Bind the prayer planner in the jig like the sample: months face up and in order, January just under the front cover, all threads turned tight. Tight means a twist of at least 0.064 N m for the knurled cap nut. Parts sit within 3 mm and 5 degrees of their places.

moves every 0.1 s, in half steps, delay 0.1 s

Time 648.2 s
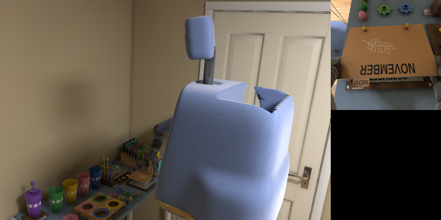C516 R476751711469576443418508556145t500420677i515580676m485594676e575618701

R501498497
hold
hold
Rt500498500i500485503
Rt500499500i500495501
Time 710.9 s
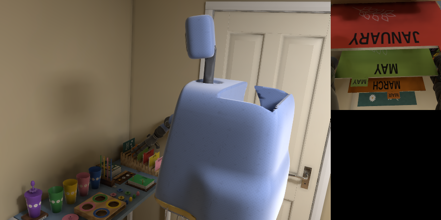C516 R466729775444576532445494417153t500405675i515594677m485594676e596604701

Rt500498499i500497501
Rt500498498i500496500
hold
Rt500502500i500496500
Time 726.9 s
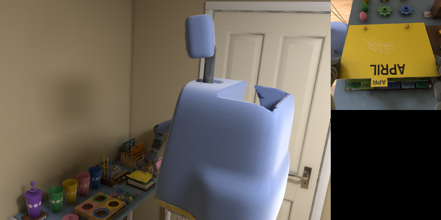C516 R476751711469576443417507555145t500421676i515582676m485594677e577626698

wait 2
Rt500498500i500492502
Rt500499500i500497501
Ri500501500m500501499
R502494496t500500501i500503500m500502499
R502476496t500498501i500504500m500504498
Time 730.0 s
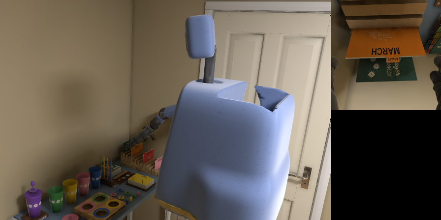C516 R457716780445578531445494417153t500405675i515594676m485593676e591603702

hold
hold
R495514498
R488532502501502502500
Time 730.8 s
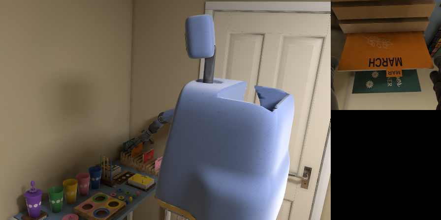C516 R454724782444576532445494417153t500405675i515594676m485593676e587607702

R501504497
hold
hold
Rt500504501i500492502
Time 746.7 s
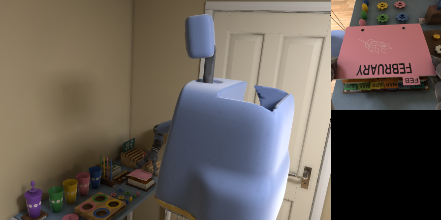C516 R475749712465569437417509556147t500414675i515574677m485594676e573630697

R500504496514500492500e501494502
R500504496514500492500
R502504496t500505503i500496501
Rt500510504i500493502
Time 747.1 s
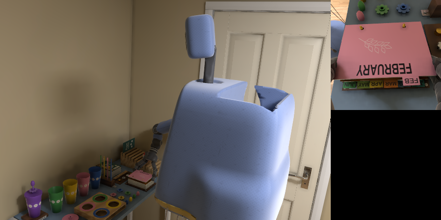C516 R475751712469577444417507556147t500414675i515574677m485594676e576628698

Rt500515505i500489503
Rt500519505i500484503
R498500497t500514504i500487503
Rt500504501i500495501
Rt500498499i500501500m500501499
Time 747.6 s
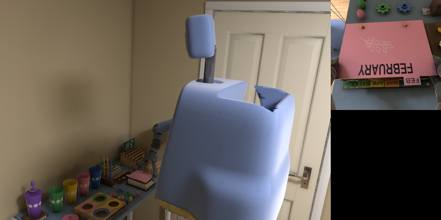C516 R475751712469577444417507556148t500416676i515578677m485594676e576628698

Rt500497500i500502500m500503499
R498496497t500496500i500503500m500504498
R500476500505498502500t500496501i500504500m500505497
R502458508511492503500t500493499i500508501m500507495
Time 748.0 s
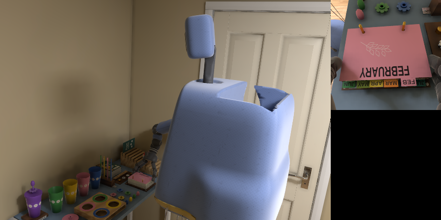C516 R475751712469577444417508556153t500411675i515581677m485597675e576628698

R504452519525478507500i500510500m500504497
R504458528538466511500i500510499m500501500
R503460537544462512500i500505499m500496502
R505460545544460512500t500501501i500502500m500494504e515454510
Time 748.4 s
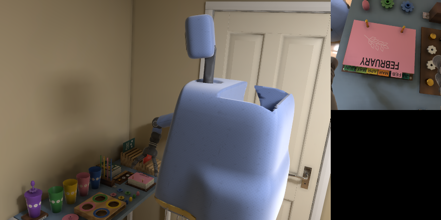C516 R475742718474586457408491539153t500404674i515593676m485601672e581620700

R505458550544460512500m500493504
R507456556545460514500
R508456558545460514500
R507456561545462514500
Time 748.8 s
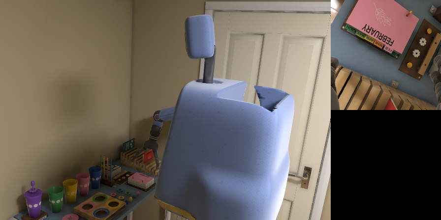C516 R476735729475594477403476508153t500405675i515594676m485594676e587610701

R510458561545462511500
R509460564546462513500
R508464562545462514500
R510468559545462514500
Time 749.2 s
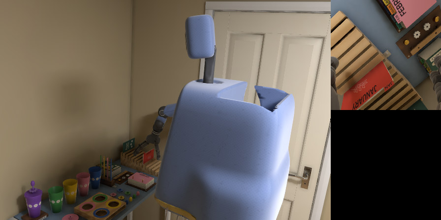C516 R478726744469595501409471470153t500405675i515594676m485593676e597604701

R508474555545460514500
R508478551545460514500
R508484546546462515500
R508494539543464515500
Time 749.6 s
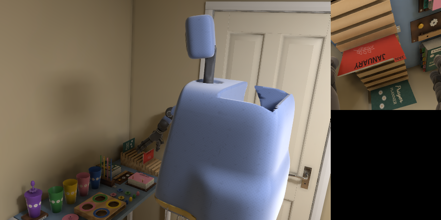C516 R479720759456587523429482432153t500405675i515594676m485593676e607600699

R509508532535472512500
R507516524524480509500
R502510512512490505500
R501504502504498502500
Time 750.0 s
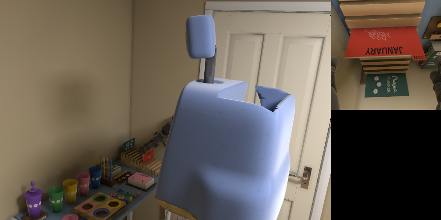C516 R480722766445578531444494417153t500405675i515594676m485593676e613600697

hold
hold
R497512499
R490530503499500503500
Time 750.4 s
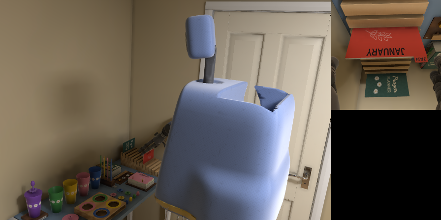C516 R480723767444577532445495417153t500405675i515594676m485593676e614600697

R488536502e465524508
R490532503
R494520501
R499514498
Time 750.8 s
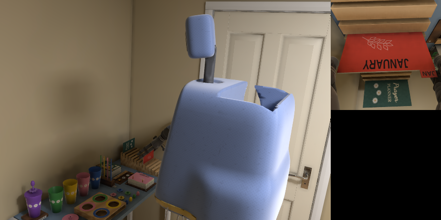C516 R478731769444576531445494417153t500405675i515594676m485593676e609604698

hold
hold
R501496497
hold
Rt500501501i500495501
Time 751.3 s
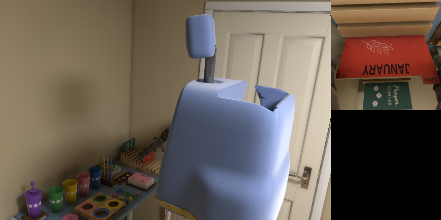C516 R478733768444576531445494417153t500405675i515594676m485593676e608605698

Rt500496497
Ri500495501
Rt500499498i500495500
Rt500504501i500495501
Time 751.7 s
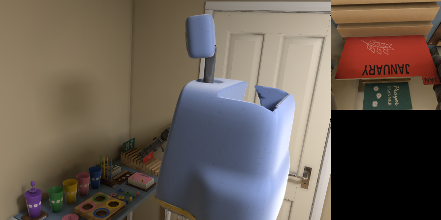C516 R478733769444576531445494417153t500403673i515589678m485593676e608605698

Rt500506502i500494500
Rt500506502i500494501
Rt500506501i500494500
Rt500505501i500493500
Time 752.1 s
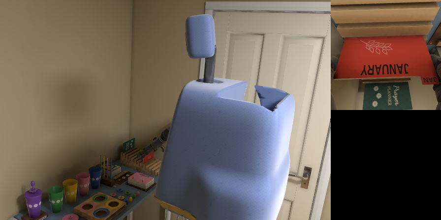C516 R478733768444576531445494417153t500408675i515581678m485593676e608605698

Rt500504501i500493500
Rt500504500i500492500
Rt500503500i500490501
Rt500504500i500487501
R501492497t500507502i500484502
R501476497t500511503i500482502
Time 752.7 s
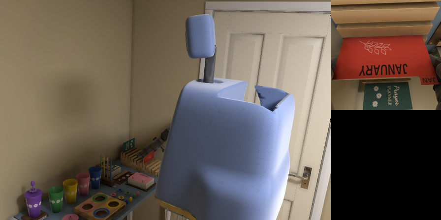C516 R478733768444576532445494417150t500412674i515574677m485593676e608605698

R500454496t500516504i500480502
R499426487
R499410473496502498500t500507503i500496501
R495426455483512494500t500512504i500494501
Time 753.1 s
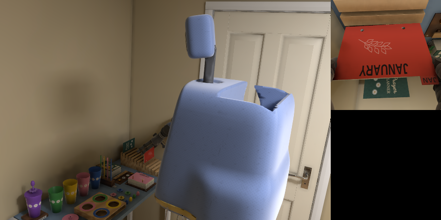C516 R478721767444576532444494417147t500414674i515573677m485593676e611601697

R494456441466526489500t500518505i500491502
R491480440457534485500t500520505i500484503
R493494444453536483500t500519504
R496502445452536484500i500480503e444506515
